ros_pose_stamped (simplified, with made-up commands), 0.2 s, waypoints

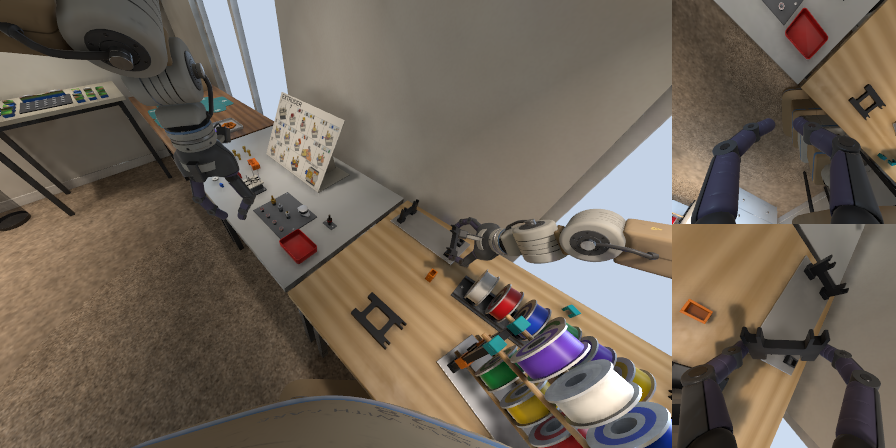R 512 -339 881, 60 16 -79, 80 -23 56, 81, tips 0 -48 146, 0 49 146. L 403 217 1092, 0 0 -100, 0 -100 0, 20, tips 0 19 146, 0 -18 147. Base. Camera 99 2 1405, 67 2 -74, 3 -100 0
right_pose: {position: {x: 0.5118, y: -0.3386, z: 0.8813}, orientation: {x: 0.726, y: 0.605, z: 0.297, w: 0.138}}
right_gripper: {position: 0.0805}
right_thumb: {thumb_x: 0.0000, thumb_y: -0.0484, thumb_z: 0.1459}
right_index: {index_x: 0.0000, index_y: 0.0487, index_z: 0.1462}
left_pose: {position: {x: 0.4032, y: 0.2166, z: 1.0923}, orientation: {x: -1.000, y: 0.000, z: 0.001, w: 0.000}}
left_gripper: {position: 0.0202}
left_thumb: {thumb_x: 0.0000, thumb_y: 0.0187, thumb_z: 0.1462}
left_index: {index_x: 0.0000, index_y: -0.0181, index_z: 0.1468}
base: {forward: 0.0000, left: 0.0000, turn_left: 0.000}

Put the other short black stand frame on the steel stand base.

right_pose: {position: {x: 0.5379, y: -0.3728, z: 0.8713}, orientation: {x: 0.812, y: 0.408, z: 0.412, w: -0.057}}
right_gripper: {position: 0.0659}
right_thumb: {thumb_x: 0.0000, thumb_y: -0.0067, thumb_z: 0.1354}
right_index: {index_x: 0.0000, index_y: -0.0106, index_z: 0.1253}
left_pose: {position: {x: 0.4031, y: 0.2160, z: 1.0926}, orientation: {x: -1.000, y: 0.000, z: 0.001, w: 0.000}}
left_gripper: {position: 0.0197}
left_thumb: {thumb_x: 0.0000, thumb_y: 0.0183, thumb_z: 0.1464}
left_index: {index_x: 0.0000, index_y: -0.0176, index_z: 0.1472}
